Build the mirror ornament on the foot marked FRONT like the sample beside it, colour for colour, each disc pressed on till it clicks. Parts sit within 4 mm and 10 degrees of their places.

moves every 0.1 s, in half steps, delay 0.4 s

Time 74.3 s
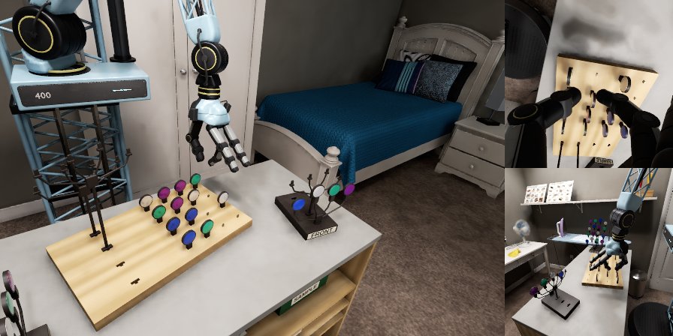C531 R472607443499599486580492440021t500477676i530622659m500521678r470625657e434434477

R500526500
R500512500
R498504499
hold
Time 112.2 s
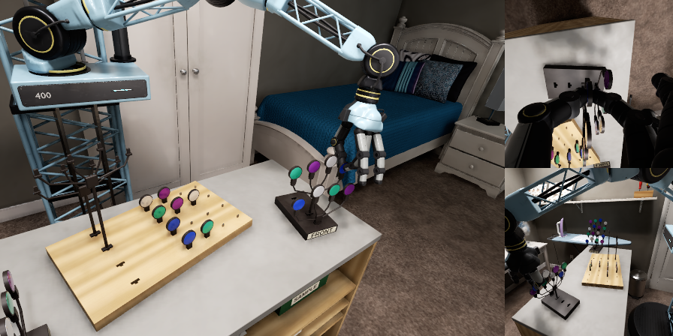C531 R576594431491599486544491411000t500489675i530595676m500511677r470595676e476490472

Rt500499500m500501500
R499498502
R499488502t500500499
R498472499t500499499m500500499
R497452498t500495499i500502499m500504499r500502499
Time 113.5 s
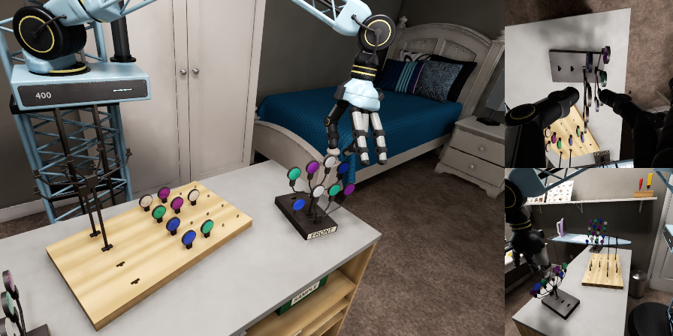C531 R566579428492599486544491411031t500472675i530615664m500527678r470614666e470475473

R393488470t500487500m500512500
R394488471502492504500t500487500i500502498m500512500
R396488472504482505500t500488500i500504496m500511500
R399490472504474505500i500504496
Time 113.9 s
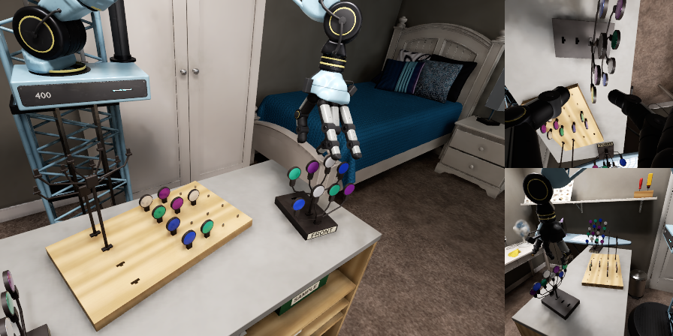C531 R544576422492599486544491411059t500458676i530624658m500540678r470622659e457456473

R403490472505468504500
R411492476506464505500i500504496
R415492476505464506500i500503497
R420492477505464506500
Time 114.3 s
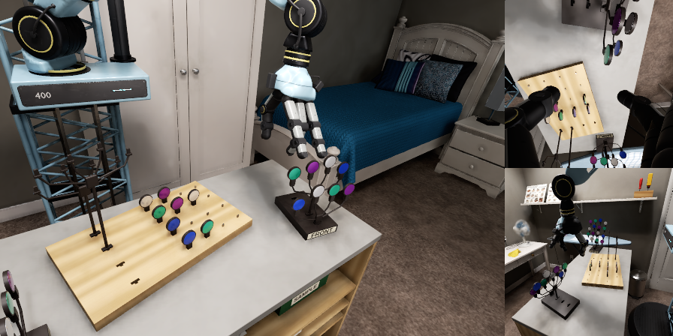C531 R521573416492599486552493415087t500444676i530622659m500554678r470625657e444442471

R423492480505464506500
R426492479505464504500
R430492480505464504500i500503497
R432492481505464504500
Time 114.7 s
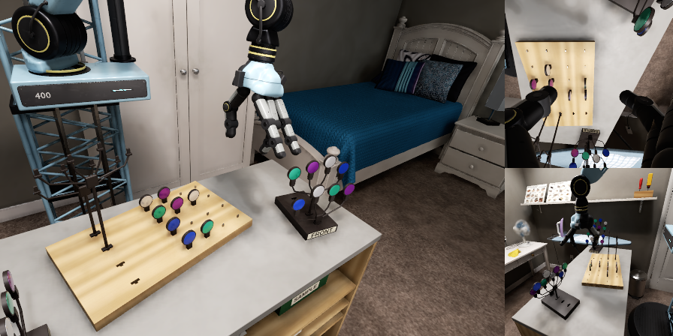C531 R502572411492599488573497431091t500442676i530621660m500556678r470625657e431432466

R432494481505464506500
R433494480504464505500i500503497
R434494481505464504500
R433492482505464504500i500503497
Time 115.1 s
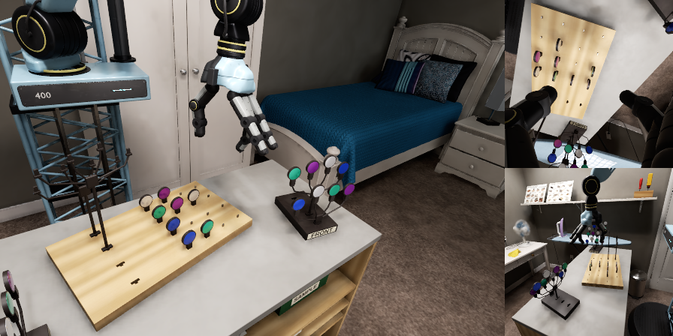C531 R487570407493599489589501454091t500442676i530620661m500556678r470625657e419426461

R433492482505464504500i500503497
R433494482505464504500i500503497
R434494481505464504500i500503497
R434494481505464504500i500503497
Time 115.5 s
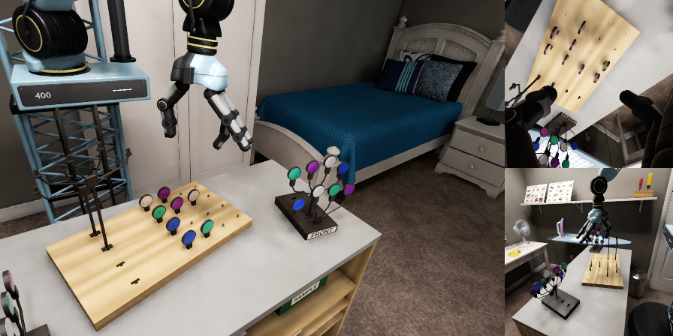C531 R472569403493599490598504480091t500442676i530619662m500556678r470625657e409421458

R432494481505464504500i500504496
R432494481505462504500
R429492482505462504500i500506495
R426492479503464502500
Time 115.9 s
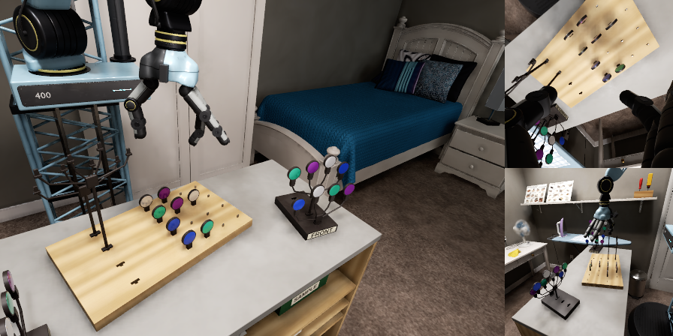C531 R457567398494599491599507511091t500442676i530616664m500556678r470625657e397417456

R426492479503464502500
R421496478505464504500i500505496
R420498477505464504500i500505496
R418506476503466502500i500505496
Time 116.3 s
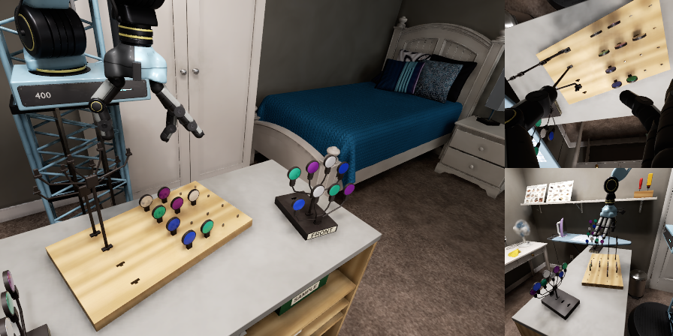C531 R443566395494600492593508536091t500442676i530616664m500556678r470625657e390415456

R418516479503468502500i500504496
R439532484503474502500
R463542490502480501500
R484538495502488501500
